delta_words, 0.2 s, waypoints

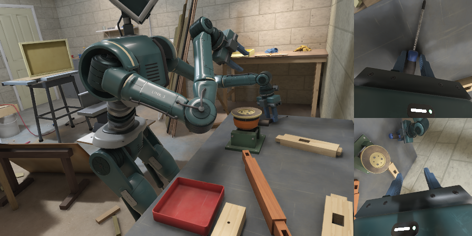R 230 121 877, 73 59 35, 42 -79 44, 56. L 433 447 1082, 19 98 -8, 43 -16 -89, 35. Base. Camera 1227, -3 34 94, 100 10 0

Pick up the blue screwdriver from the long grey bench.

L right 1 down 3 away 1 tipaway 0 close 7 B500500500
